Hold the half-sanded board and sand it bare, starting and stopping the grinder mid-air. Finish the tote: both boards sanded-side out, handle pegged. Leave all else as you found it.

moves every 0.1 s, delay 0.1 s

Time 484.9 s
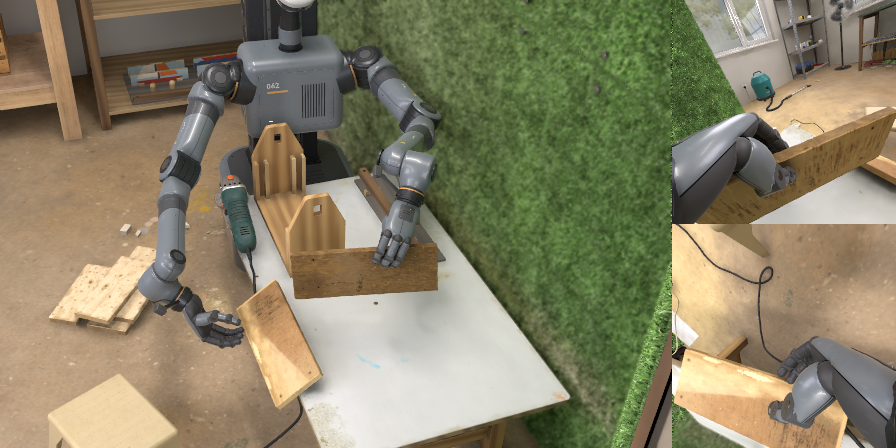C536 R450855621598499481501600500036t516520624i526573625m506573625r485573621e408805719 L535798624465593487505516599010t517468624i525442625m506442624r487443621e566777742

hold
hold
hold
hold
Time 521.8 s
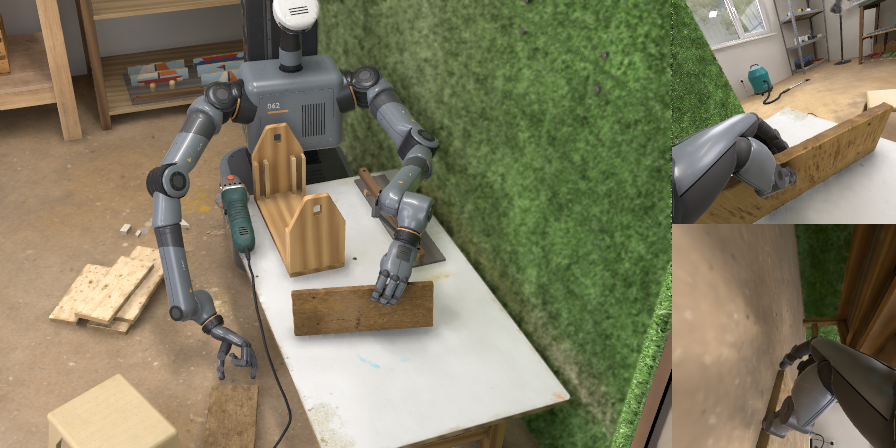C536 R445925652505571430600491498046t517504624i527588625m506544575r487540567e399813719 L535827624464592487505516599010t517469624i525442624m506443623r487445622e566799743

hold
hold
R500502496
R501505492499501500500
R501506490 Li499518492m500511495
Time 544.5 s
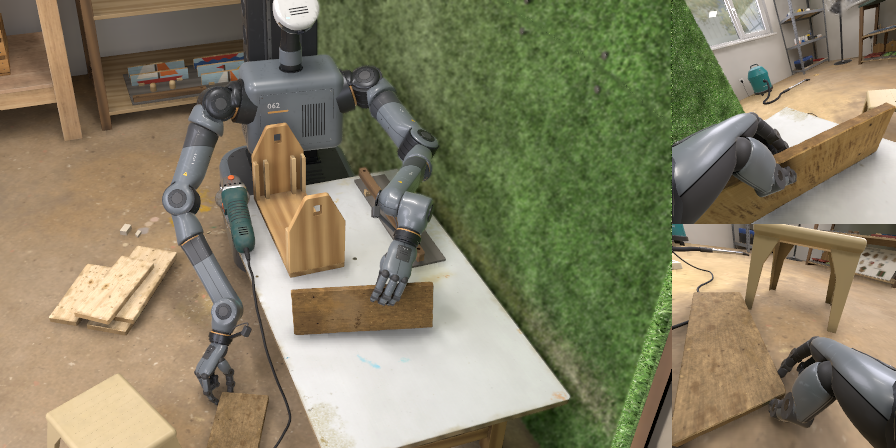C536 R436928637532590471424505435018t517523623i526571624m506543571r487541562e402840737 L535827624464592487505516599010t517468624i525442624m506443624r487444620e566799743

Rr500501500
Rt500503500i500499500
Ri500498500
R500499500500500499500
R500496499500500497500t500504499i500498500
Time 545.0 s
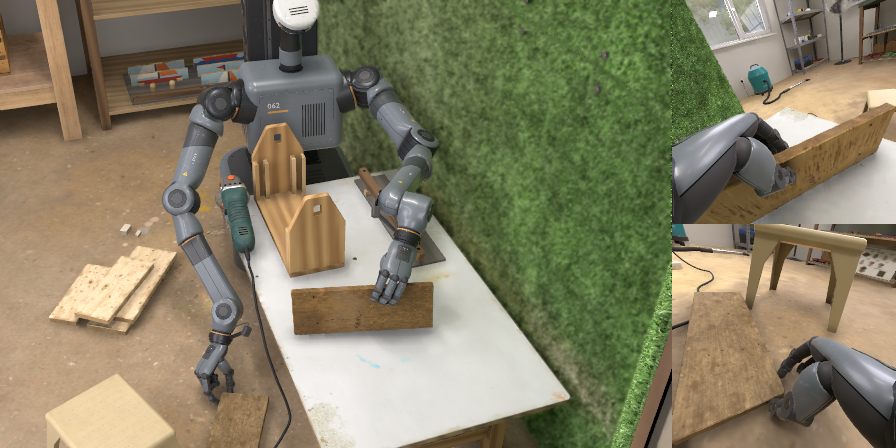C536 R436928637532590471424505435017t517524623i526571624m506543569r487541561e402840737 L535827624464592487505516599010t517468624i525442624m506443624r487443620e566799743

R500493499500500496500i500498500
R500492499499500496500
R499492498499500497500i500498500
R499493499500500497500i500498500
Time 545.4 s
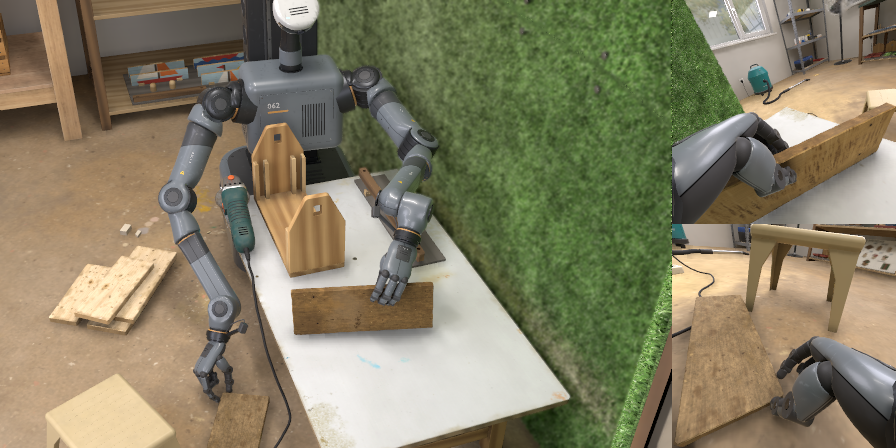C536 R436925637536588470425509435013t517526623i526569625m506543569r487542561e400839737 L535827624464592487505516599010t517468624i525442624m506443624r487443620e566799743

R500493499500500496500t500497501i500501500m500500506r500499505
R499493499500500496500
R499494499500500497500r500499505e493495499 Lr499502500
R500497500500500498500
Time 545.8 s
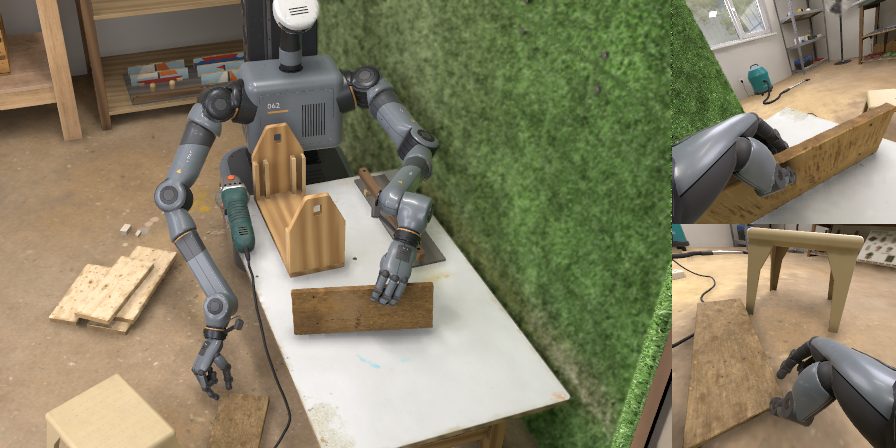C536 R436922636541586470425513435015t517525623i526569625m506543574r487540565e397838738 L535827624464592487505516599010t517468624i525442624m506443624r487443620e566799743

hold
Lm500514493r499503499
hold
R500500500500500502500t500493500i501506500
R502502500499501504500t500489500i501510500
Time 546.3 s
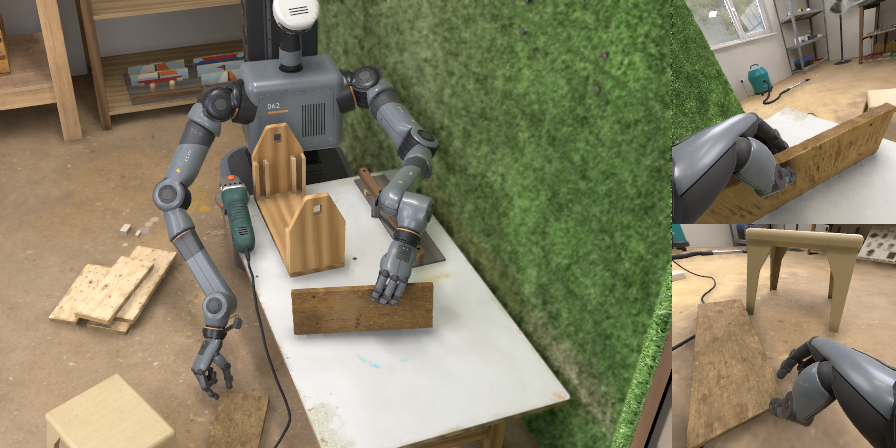C536 R436922636542586470425514435016t517524623i526570625m506543575r487540567e396837737 L535827624464592487505516599010t517468624i525442624m506443624r487444621e566799743

R503502500499501505500
R503503500499501506500
R503502500499501506500
R503503501499501506500
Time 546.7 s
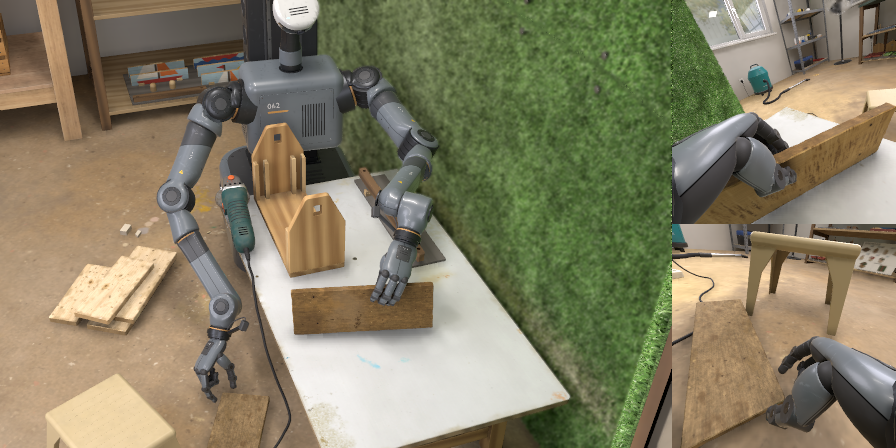C536 R437923636534589469424507436031t517514623i526579625m506543575r487540567e399838737 L535827624464592487505516599010t517468624i525442624m506443624r487444621e566799743

R502503500499501505500
R501505500
R500506500
R500507500
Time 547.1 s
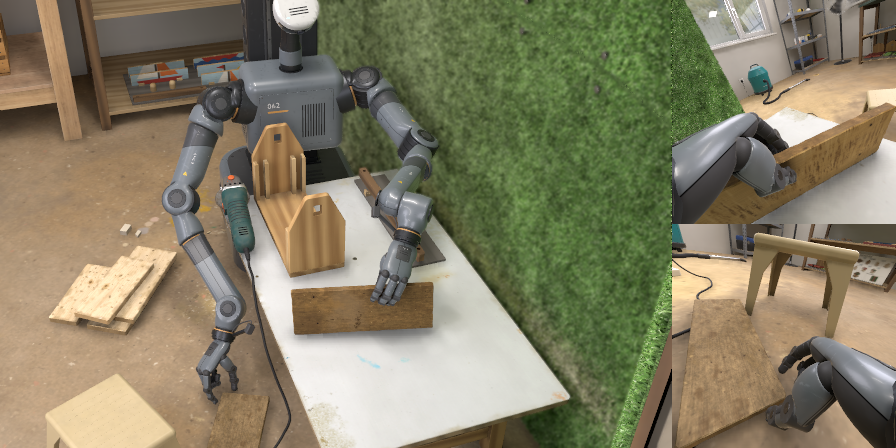C536 R437925636529590467423502437032t517513623i527579625m506543575r487540567e402839736 L535827624464592487505516599010t517468624i525442624m506443624r487444621e566799743

R500507500
R500506500
R500505500
R500506500
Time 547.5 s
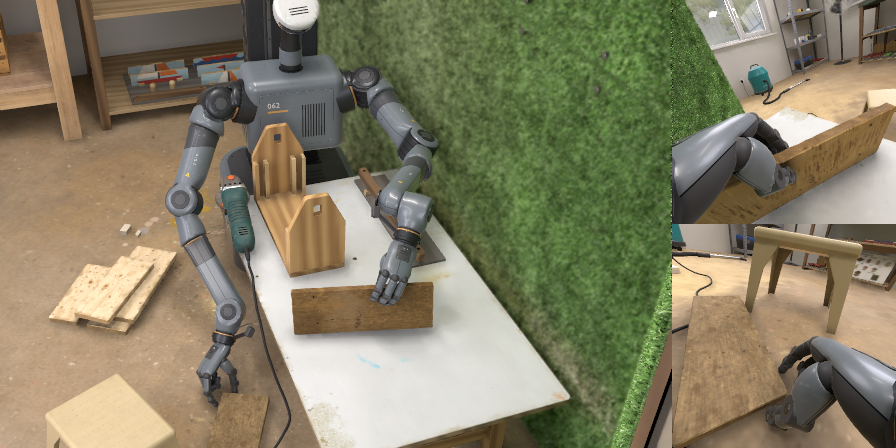C536 R437927636529590467423502436032t517513623i527579625m506543575r487540567e404840736 L535827624464592487505516599010t517468624i525442624m506443624r487444621e566799743

Rt500501500 L500499500
R501506501
Rt500502500
Rt500503501
hold
R500501501
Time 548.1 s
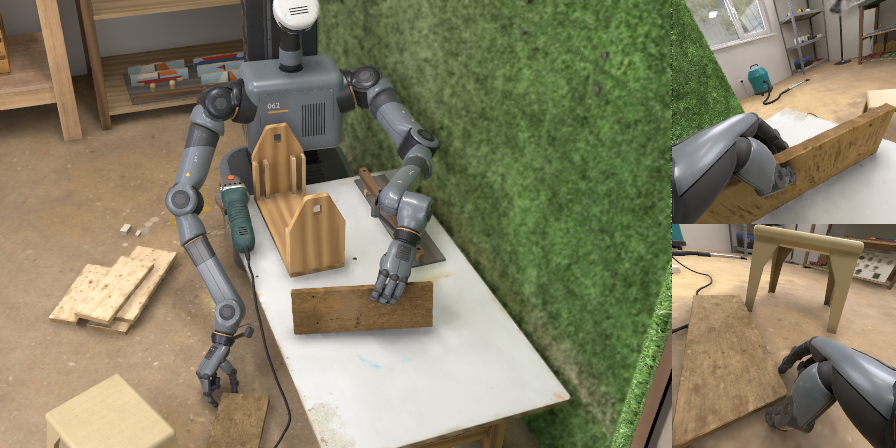C536 R437928636530590468423503436033t517512623i527579625m506543575r487540567e405840736 L535826624464592487505516599010t517468624i525442624m506443624r487444621e566799743

R499493502
R497484502499500501500
R497477501499499501500e481490500
R497480500498496504500t500499499
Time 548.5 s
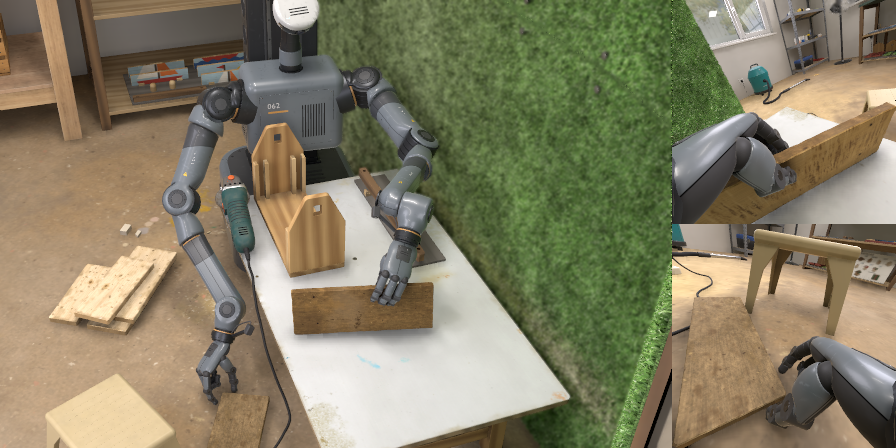C536 R437924637530590468423502436030t517515624i527579625m506543575r487540567e401840737 L535827624464592487505516599010t517468624i525442624m506443624r487444621e566799743

R497487499497492508500
R497494500496489511500t500493500i501505501
R498497499494488513500t500488500i501511500
R499498499494488512500t500485500i501514500
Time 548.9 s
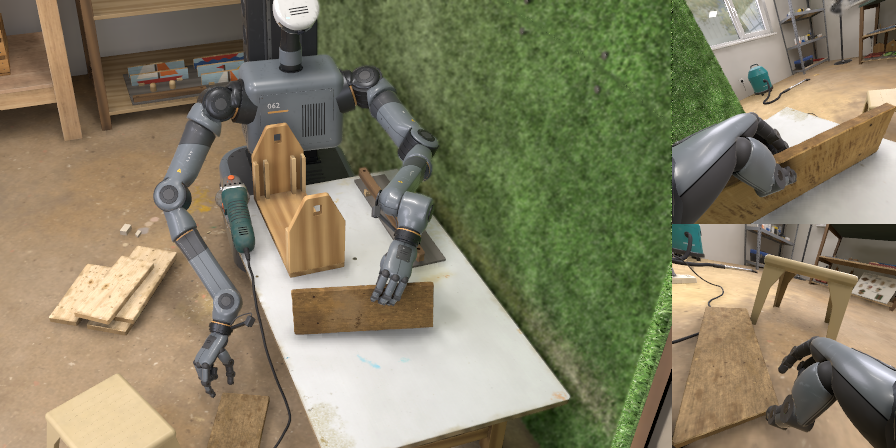C536 R435919637524591467431492428032t517513623i527580625m506543575r487540567e396836737 L535827624464592487505516599010t517468624i525442624m506443624r487444621e566799743

R499499499495487512500
R499499499495487512500
R499499499494488512500t500498500i500501500
R499499499494488512500
